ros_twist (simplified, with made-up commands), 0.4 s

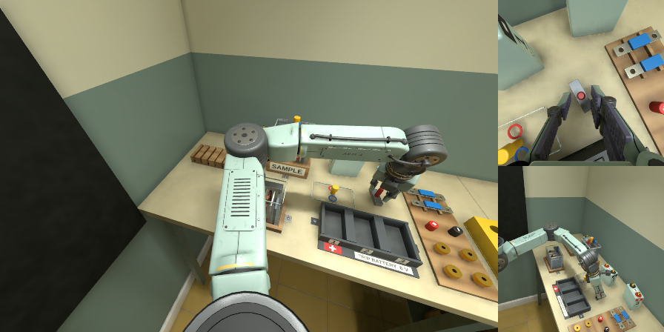R 608 -437 49, 29 -28 -91, -69 -72 0, 34. Base. Head -2 42. Camera 240 -3 496, 74 -3 -67, -3 -100 0

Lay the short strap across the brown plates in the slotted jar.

twist: {linear: {x: 0.000, y: 0.000, z: -0.012}, angular: {x: 0.00, y: 0.00, z: 0.00}}
gripper: {position: 0.000}
cmd_vel: {linear: {x: 0.000, y: 0.000}, angular: {z: 0.000}}
head: {pan: 0.00, tilt: 0.00}
